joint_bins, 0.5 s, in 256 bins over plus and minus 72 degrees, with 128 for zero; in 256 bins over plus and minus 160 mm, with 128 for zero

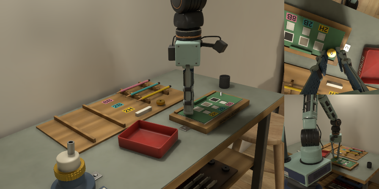R joints -43 28 -36 130 32 31 128, 380 72 52, -1 0 -100, -56 83 1, 25. Torso joints 338. Base. Camera -62 663 396, 67 -63 -39, -70 -71 -6

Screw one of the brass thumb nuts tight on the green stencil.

128 128 128 128 129 128 129 66 128 128 128 128
